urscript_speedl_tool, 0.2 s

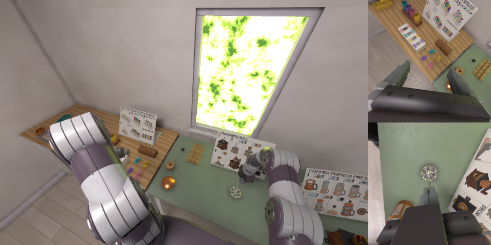R 371 833 401, 0 100 0, -7 0 100, 5. L -362 607 439, -21 79 57, 95 2 32, 94. Base. Camera 1869, 0 65 76, 100 0 0

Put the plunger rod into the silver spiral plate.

speedl(in_tool([0.003, -0.003, 0.008, 0.01, -0.01, -1.63]), a=5) # right
rq_move(255) # right
speedl(in_tool([0.000, 0.000, 0.000, 0.00, 0.00, 0.00]), a=5) # left
rq_move(0) # left
set_base([0.000, 0.000, 0.00])
